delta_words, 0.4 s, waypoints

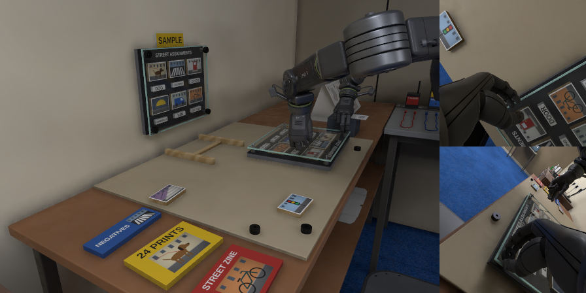R 466 337 1160, 1 100 0, -51 1 -86, 14, tips 11 26 104, 20 52 104, 5 53 105, -8 33 51, -17 34 46. L 227 293 909, 31 61 73, 19 -80 58, 14, tips 13 -26 104, 20 -52 105, 6 -53 106, -8 -34 55, -18 -33 50. Base. Camera 394, -1 32 95, 100 2 0

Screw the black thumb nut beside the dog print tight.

R near 1 cw 28 close 14t505520493i499493498m499489496r499501498l500501497 L right 0t500500500i500500500m500500500r500500500l500500500 B500500500
